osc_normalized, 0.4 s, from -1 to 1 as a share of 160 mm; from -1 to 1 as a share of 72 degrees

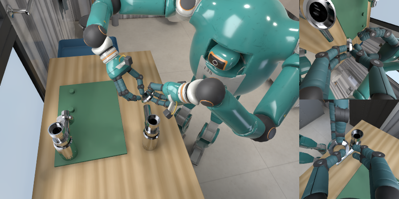R 477 -189 985, 2 75 -66, 100 -1 1, 16, tips 0 -17 146, 12 16 146, -12 16 146. L 452 -145 991, -11 -74 -67, 28 -67 69, 8, tips 0 13 145, 12 -12 146, -12 -12 147. Base. Camera 853 57 1508, -56 -30 -77, -55 83 7

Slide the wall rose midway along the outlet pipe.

[0.011, -0.030, 0.026, 0.000, 0.000, 0.000, 0.75, 0.000, 0.000, 0.000, 0.000, 0.000, 0.000, 0.000, 0.000, 0.000, 0.000, 0.000, 0.000, 0.000, 0.000, 0.000, 1.00, 0.000, 0.000, 0.000, 0.000, 0.000, 0.000, 0.000, 0.000, 0.000, 0.000, 0.000, 0.000]
